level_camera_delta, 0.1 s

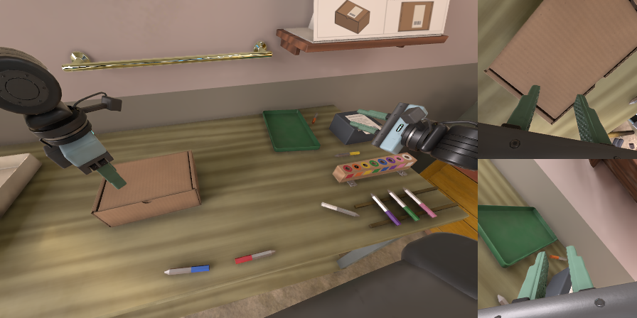R 346 273 427, -44 24 87, 38 -82 42, 26. L -277 299 238, 5 100 4, 74 -1 -68, 47. Base. Head -17 46. Camera 432, 0 72 70, 100 0 0

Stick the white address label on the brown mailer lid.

R530500500502498488500 L495498507503485499497 B500500500
